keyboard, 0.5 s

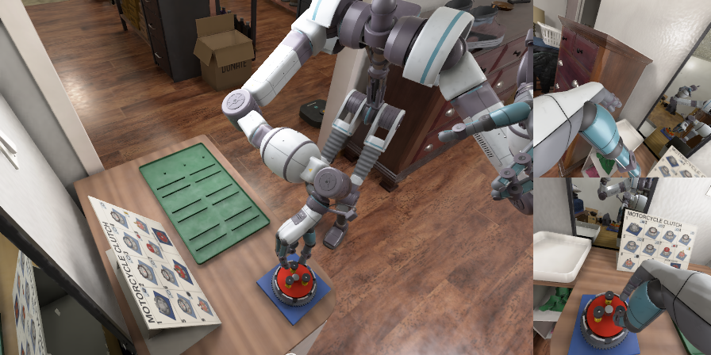R 120 788 409, 6 95 -32, -95 -4 -31, 14, tips 21 34 153, 23 82 155, 9 54 93. L 381 341 382, -82 54 -19, -17 9 98, 119, tips 21 14 152, 30 -130 154, 6 -130 154. Base. Camera 899, 4 73 68, 100 -5 0

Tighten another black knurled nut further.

R> d14 f13 s10 k1 e1
